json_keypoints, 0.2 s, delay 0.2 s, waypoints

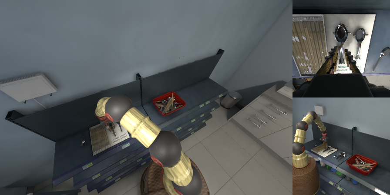R 516 424 55, -2 -4 -100, 32 -95 3, 24. Base. Camera 56 183 956, 65 -14 -75, -20 -98 1
{"arm": {"points": [517.7, 428.6, 174.6, 508.8, 444.6, 54.0, 522.8, 402.7, 55.5]}, "base": [0.0, 0.0, 0.000]}

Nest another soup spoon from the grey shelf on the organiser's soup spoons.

{"arm": {"points": [515.8, 428.9, 179.1, 508.5, 444.8, 58.3, 522.7, 402.4, 60.2]}, "base": [0.3, -1.0, 0.000]}
